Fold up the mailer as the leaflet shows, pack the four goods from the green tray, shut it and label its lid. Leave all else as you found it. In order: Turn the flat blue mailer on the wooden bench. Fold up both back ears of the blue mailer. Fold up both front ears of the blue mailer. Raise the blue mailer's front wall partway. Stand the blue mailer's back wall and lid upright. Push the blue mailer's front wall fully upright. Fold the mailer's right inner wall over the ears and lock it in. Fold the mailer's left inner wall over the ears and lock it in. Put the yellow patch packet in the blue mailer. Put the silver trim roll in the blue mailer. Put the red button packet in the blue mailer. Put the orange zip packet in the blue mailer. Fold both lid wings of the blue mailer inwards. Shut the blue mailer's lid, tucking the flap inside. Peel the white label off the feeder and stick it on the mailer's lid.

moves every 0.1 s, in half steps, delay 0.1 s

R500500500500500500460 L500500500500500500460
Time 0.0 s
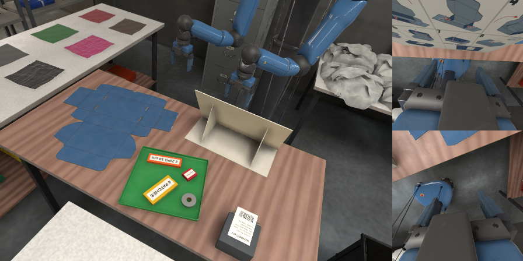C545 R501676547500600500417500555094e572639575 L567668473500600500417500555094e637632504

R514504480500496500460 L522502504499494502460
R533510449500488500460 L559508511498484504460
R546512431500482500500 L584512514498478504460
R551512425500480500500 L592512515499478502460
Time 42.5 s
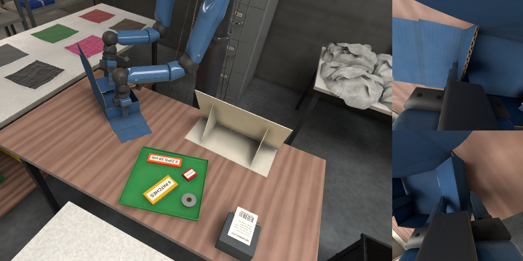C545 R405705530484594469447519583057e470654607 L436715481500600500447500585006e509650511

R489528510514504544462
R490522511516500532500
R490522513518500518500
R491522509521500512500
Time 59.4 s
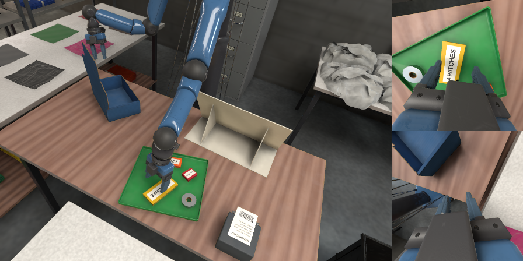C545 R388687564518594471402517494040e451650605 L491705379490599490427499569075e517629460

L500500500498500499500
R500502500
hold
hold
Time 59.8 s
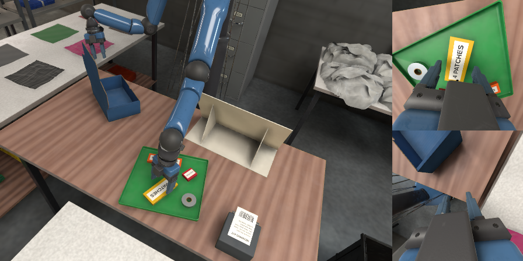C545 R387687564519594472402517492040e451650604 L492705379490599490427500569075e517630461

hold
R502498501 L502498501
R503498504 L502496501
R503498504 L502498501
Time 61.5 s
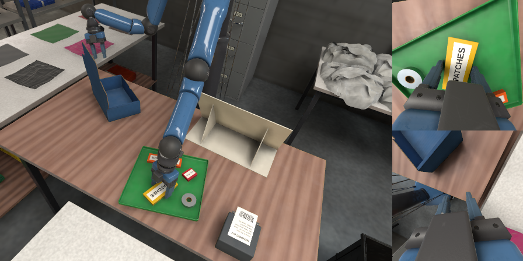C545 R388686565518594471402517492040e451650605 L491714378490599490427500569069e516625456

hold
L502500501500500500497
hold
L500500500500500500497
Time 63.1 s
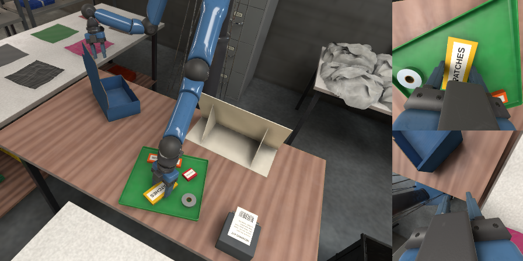C545 R388686565518594472402517493040e451650605 L490711379490599490426500567059e515627458

L421434518500474500500
L395464530500462500500
L398478556500456500500
L420478584500454500500
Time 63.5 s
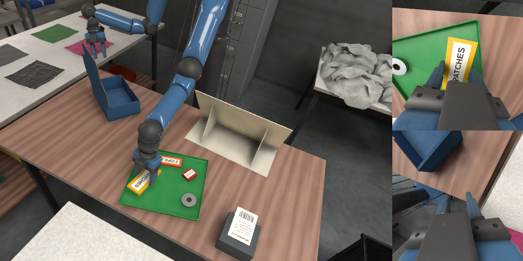C545 R388686565518594472402517493040e451650605 L470701386494599487411500546059e507630465

L449478607500456500500
L471476617499458502500
L479476623499460502500
L479478623500460500500
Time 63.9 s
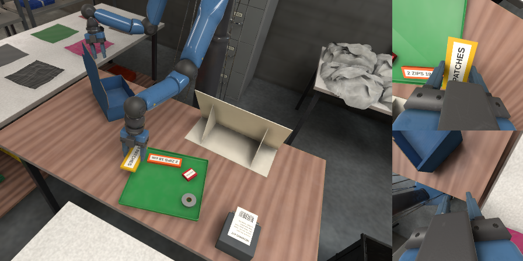C545 R388686565518594472402517492040e451650605 L461696410498599485401500516059e508643485

L477480622502460501500
L477480622502460501500
L477480622503460499500
L480480621503460499500
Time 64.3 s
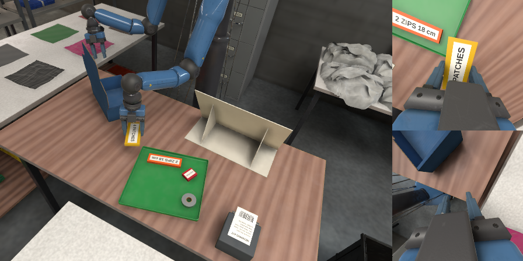C545 R388687565519594472402517493040e451650605 L456691437502599485401500485059e511649500

L479484623500460500500
L476490624500460500500
L473498622502460501500
L469504620502462501500
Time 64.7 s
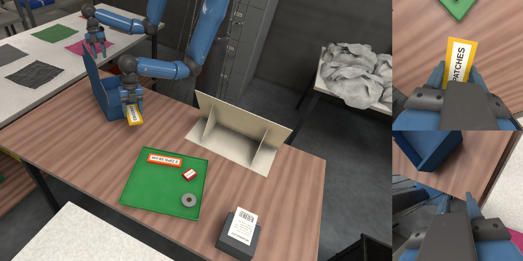C545 R388686565518594472402517492040e451650605 L450689464506599486410500456059e514651510

L457506617503476499500
L448506615503490499500
L439506610
L433506608
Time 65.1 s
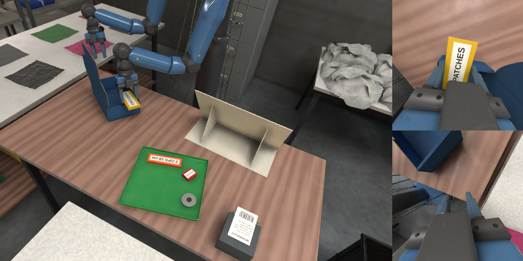C545 R388686565518594472402517492040e451650605 L439691489508599487416500445059e510651515

L431506607
L437506600
L459502562
L485500522
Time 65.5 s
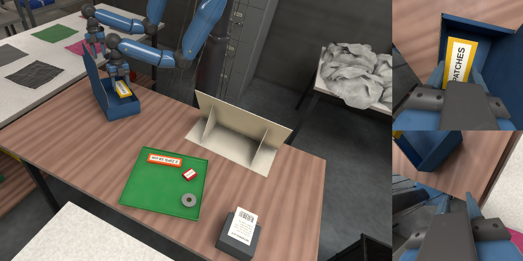C545 R388687565518594472402517493040e451650605 L427692508509599487416500446059e500648519

hold
hold
hold
hold
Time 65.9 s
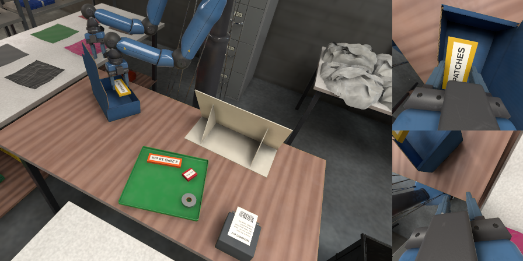C545 R388686565518594472402517493040e451650605 L427692508508599488416500446059e500648519

L498536499
L498574499
L501588498
L501582498
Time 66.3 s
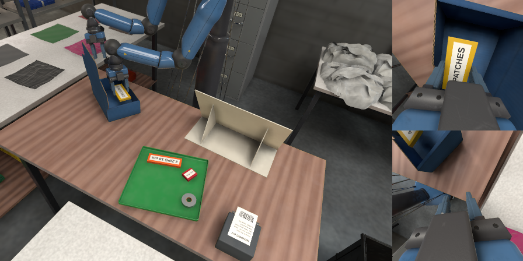C545 R388686565518594471402517493040e451650605 L426705508509599488416501446059e501648519

L501562498
L500536500499502502508
L499516502
hold
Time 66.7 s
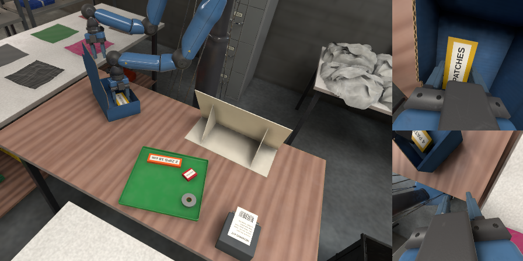C545 R388686565518594472402517493040e451650605 L426714508508599487416500446064e501648519

hold
hold
hold
L500446500
L502394496500500500497
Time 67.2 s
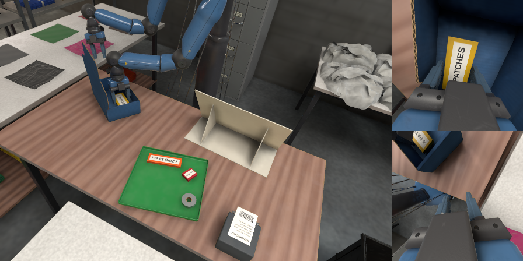C545 R388687565518594472402517493040e451650605 L426710508508599487416500447067e502649519

L510384485
L522402468
L541442438
L558480406
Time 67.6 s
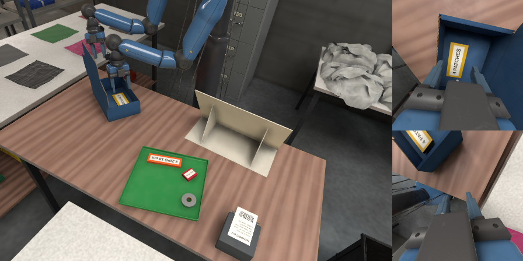C545 R388686565518594471402517492040e451650605 L431690501507599488415499447064e504649517

L566498394
L566498394
L561498392
L552498387
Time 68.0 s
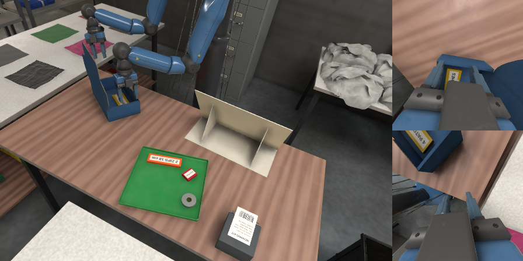C545 R388686565518594471402517492040e451650605 L445690477507599488416500446064e513651513

L540496384496500498500
L531498380495500496500
L530502377495500496500
L532508378495500497500
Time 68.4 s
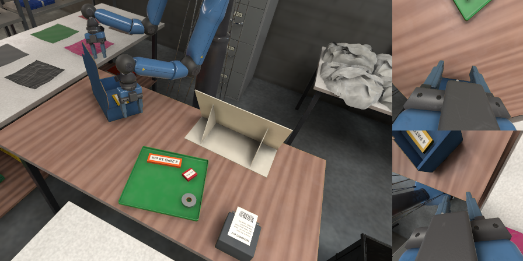C545 R388686565518594471402517493040e451650605 L453690452509599486416501446064e511650505

L534512381
L536514382496500498500
L537518380495500497500
L537518380
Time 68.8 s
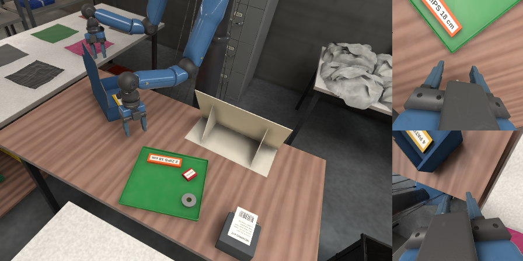C545 R388686565518594471402517493040e451650605 L461693426511598484416500446064e508646494

L538518383495500497500
L538518383
L539518381496500500500
L541518382494500499500
